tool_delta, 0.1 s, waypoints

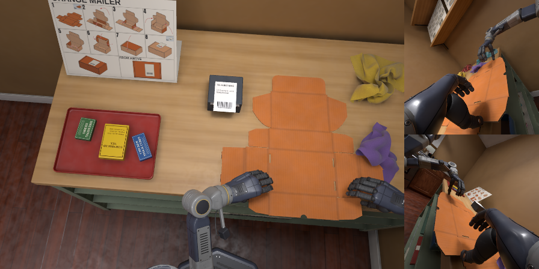R 495 1026 167, -46 85 25, -75 -53 40, 59, tips 13 6 124, 21 80 125, 4 80 125, -12 81 122, -28 83 109. L 187 1026 187, 49 85 18, -80 52 -29, 60, tips 14 -6 125, 21 -80 125, 4 -81 125, -12 -81 122, -27 -83 110. Base. Camera 1941, 0 94 35, 100 -1 0

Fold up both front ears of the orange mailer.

R507527486499500500485t505511500i500500500m500500500r500500500 L508473486501500500485t504488500i500500500m500499500 B500500499
